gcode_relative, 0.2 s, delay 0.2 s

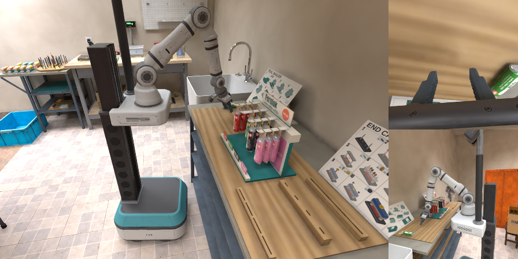R 551 174 885, 39 18 -90, -46 89 -2, 51. Base. Camera 316 -1125 1491, 0 86 -51, 100 -1 -1

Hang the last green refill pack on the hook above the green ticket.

G91 G1 X16.2 Y32.1 Z10.7 A-2.1 B6.8 C-3.8 S51.2
